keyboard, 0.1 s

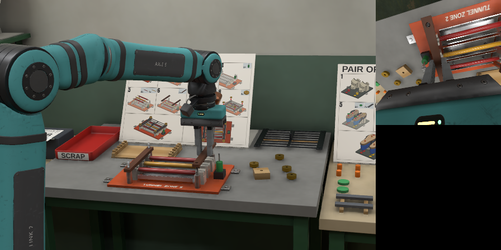R 22 518 1519, 0 100 0, -96 0 28, 17. Camera 598, -1 28 96, 100 4 0

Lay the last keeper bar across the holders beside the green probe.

> f5 x17
